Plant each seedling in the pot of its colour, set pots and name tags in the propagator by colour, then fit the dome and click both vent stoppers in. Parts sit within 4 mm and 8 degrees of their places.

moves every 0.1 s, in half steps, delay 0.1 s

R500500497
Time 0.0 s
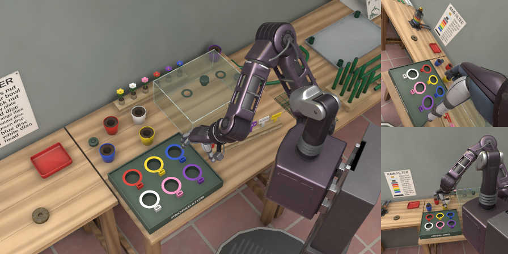C553 R514801456500600500413500549081t513490603i518589604m503590605r489590602l476588586e564726498

hold
Ri501500500r500491501l500498501
Rm501500500r500464495l502480506
R500500500i502500500m502500500r502446473l505455497
Rr502455456l506448474
Rl504466460
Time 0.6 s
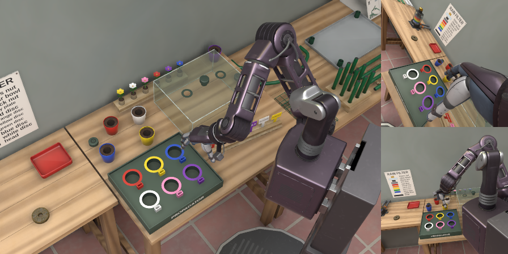C553 R514801456500600500413500549081t513490603i519589604m505590605r490544589l479556590e564726498

Rr501496480l502488467
Rl500499487
Rt500501500i500499500m500499500r500501495l500501495
R501502511t500512501i500485501m500488500
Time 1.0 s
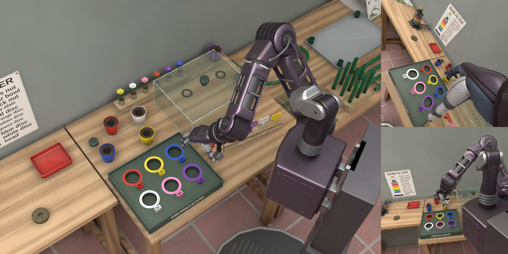C553 R514801457500600500413500549081t513489603i520589604m505590605r492533559l482532552e564726498

R504506534
R506514570499498502500t500514501i500487500m500488500
R511520604496496502500t500505500i500496500m500490500
R513526631496496502500t500506500i500496500m500495500e559538619
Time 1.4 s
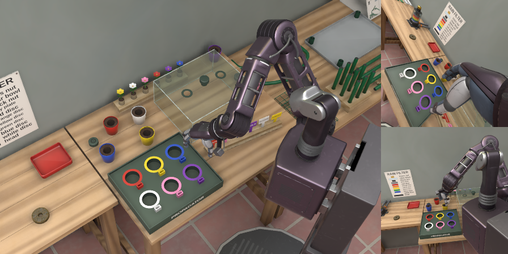C553 R515803465499600499413500549060t513503605i520573605m505577605r492534555l482533550e568729510

R514528645496496502500t500504500m500495500e576550624
R515530648496496502500t500514499i500493500m500496499r500500499e588562621
R515530648496496502500t500502500i500499500m500499500r500500501e597574613
R513530647498496503500t501517498i500492499m500491498r500500499l500500499e601598608
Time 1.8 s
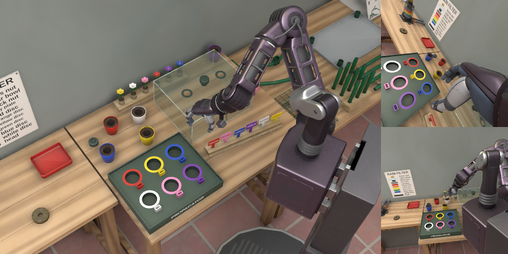C553 R517808493498600495411500546045t513512604i520568605m505570605r492534555l482533550e584740533

R513528647498496503500t500495500i500503500m500501500r500500501l500499500e604624601
R515530648498496503500i500503500e603630579
R515530651497496500500e597616555
R515530651499496502500
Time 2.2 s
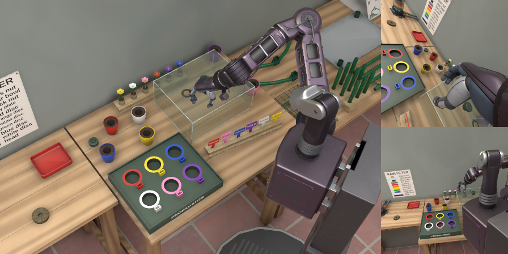C553 R520814521497600492410500543046t513511604i520570605m505570605r492534556l482532550e603763549

R513528649498496503500
R513528644498496503500
R513526637499496502500
R511526610499496502500
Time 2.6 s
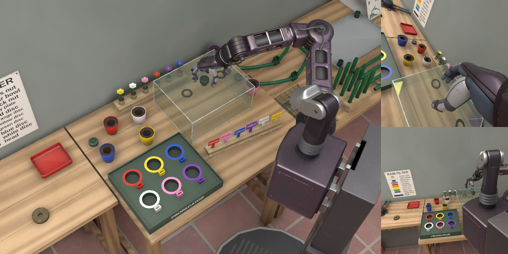C553 R522820550496599489409500541050t513508604i520571605m505571605r492534556l482532550e613774552

R507526576
R504520541
hold
R499500502
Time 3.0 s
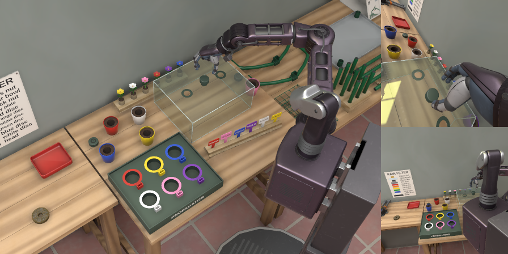C553 R524824564495599488408500540050t513508604i520571605m505571605r492534556l482532550e614777552

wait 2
R500500497
hold
R499500494
hold
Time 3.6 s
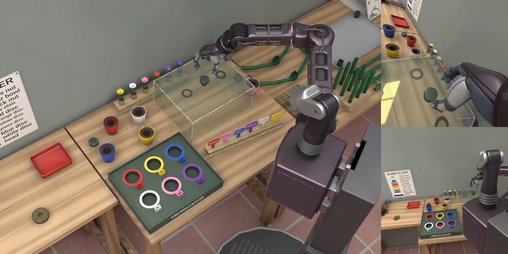C553 R524824564495599489408500540050t513508604i520571605m505571605r492534556l482532550e614777552

R499498494
hold
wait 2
R500524497500498500500
R498550496
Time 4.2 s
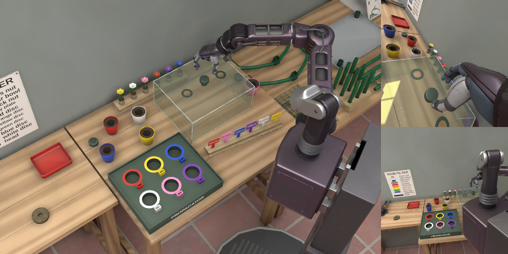C553 R524824564495599489408500539050t513508604i520571605m505571605r492534556l482532550e614777552

R499566494
R498560493
R499538494
hold
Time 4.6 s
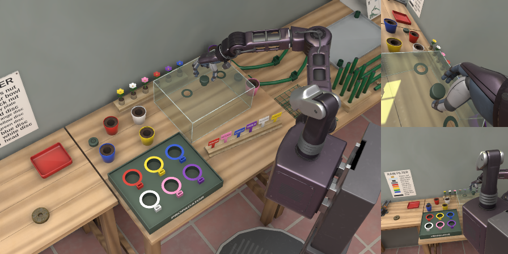C553 R523836563495599489408500539050t513508604i520571605m505571605r492534556l482532550e613780553

R500502497
hold
hold
Rt500506500i500495500m500495500
hold
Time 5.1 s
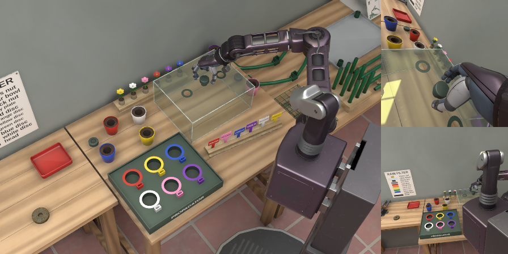C553 R523837563495599489408500539049t513509604i520570605m505570605r492534556l482532550e612780553

Rt500506500i500495500
Rt500504500i500495500m500495500
Rt500504500i500495500
Rt500504500i500495500m500496500
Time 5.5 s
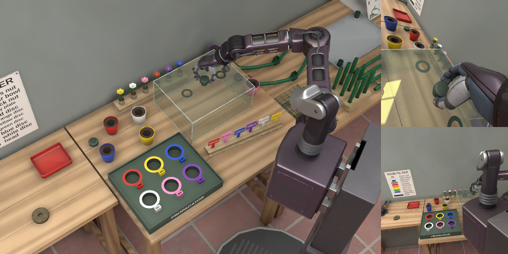C553 R523837563495599489408500539035t513515604i520563605m505564605r492534556l482532550e612780553

Ri500495500m500496500
Rt500499500i500495500m500496500
Ri501500500m500496500
Ri500501500m500496500
Ri500501500m500496500
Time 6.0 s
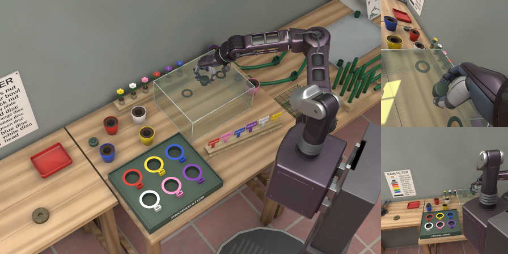C553 R523837563495599489408500539032t513514604i520560605m505559605r492534556l482532550e612780553

Rt500506499i499496499m500499499r500500499
Rt501511499i499493499m500497499r500500497l501501498
Rt500510499i499494499m500498499
R501494496m500497499
R503484492t500510498i500495499m500496499r500500498l501500498
